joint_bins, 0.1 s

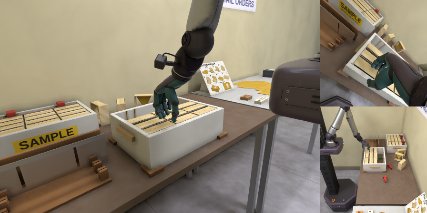R joints -27 36 -1 129 36 -21 -14, 425 151 941, -6 0 -100, 100 4 -6, 39, tips 15 19 124, 21 73 125, 4 75 125, -12 74 122, -27 77 109. Torso joints 797. Base. Camera 20 496 1145, 75 -59 -31, -63 -78 -5

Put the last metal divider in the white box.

105 130 124 122 157 128 117 58 128 131 128 128 127 128 128 125 128 128 125 128 128 126 128 128 128 128 128
